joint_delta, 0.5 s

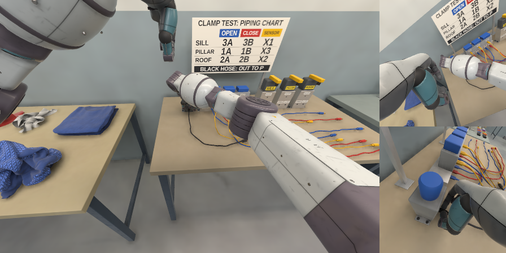R joints 108 5 -80 43 49 -95 133, 995 -56 32, 25 19 -95, -1 -98 -20, 0, tips 23 42 134, 28 69 137, 9 56 79. L joints 122 29 -56 113 67 -115 70, 655 21 429, 0 0 -100, -100 0 0, 13, tips 24 -34 133, 26 -81 135, 8 -55 93. Torso joints 418. Base. Head -4 40. Camera 227 -7 530, 76 -5 -64, -7 -100 0

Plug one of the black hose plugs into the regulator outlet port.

R505477501449496519478500t504519490i504480486m500500500 L499501500498499502498499t500501500i500501500m500500500 B500500500
